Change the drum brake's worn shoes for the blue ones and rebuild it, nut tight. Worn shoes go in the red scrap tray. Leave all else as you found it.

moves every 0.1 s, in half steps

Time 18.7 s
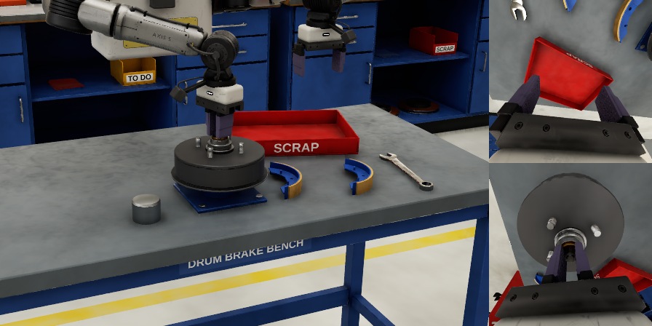C521 R490637641500600500430500572018e413573660 L548618703500600500409500460094e587572775

R502500502500380500500e498510498
R502500502500380500500
R502500502500380500500e498504500
R502500502500382500500
R500500502502386500500
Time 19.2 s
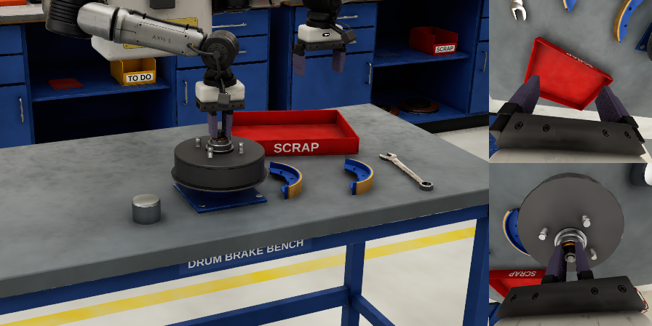C521 R490637641500600500408500462018e412576659 L548618703500600500409500460094e587573775

R500500502502394500500e500510498
R500500502500414500500
R500500502500438500500
R500500502500468500500
hold
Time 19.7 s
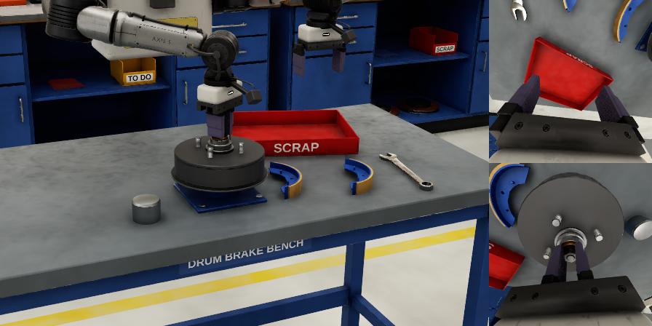C521 R491637641500600500443500418018e412578659 L548618703500600500409500460094e587572775

hold
R500500500500500500511
hold
hold
hold
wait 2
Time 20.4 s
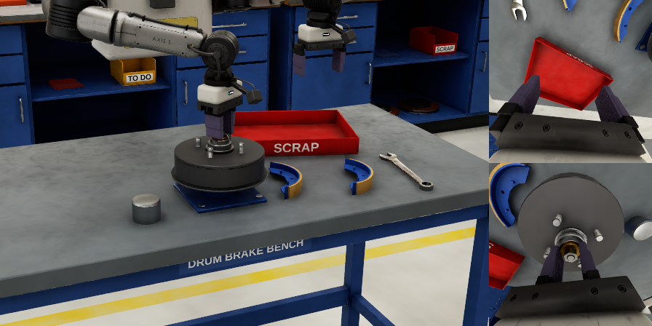C521 R491637642500600500444500417029e412578659 L548618703500600500409500460094e587572775

R500500500500506500500
R500500500500530500500e500490502
R500500500500558500500
R500498500500586500500
R500498500500606500500e504494500
